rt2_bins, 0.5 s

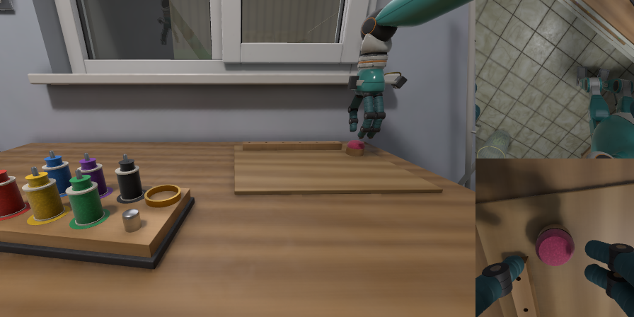R 450 -629 79, -1 -1 -100, -80 60 0, 52, tips 0 -35 146, 12 34 146, -12 34 146. L 369 380 480, 0 0 -100, 0 -100 0, 126, tips 0 75 145, 12 -74 147, -12 -74 147. Base. Head -34 20. Camera 173 -52 195, 78 -53 -34, -56 -83 0

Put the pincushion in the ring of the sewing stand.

0 130 129 99 128 128 128 149 128 128 128 128 128 128 128 128 128 128 128 128 128 128 128 0 128 128 128 128 128 128 128 128 128 128 128 128 128 128
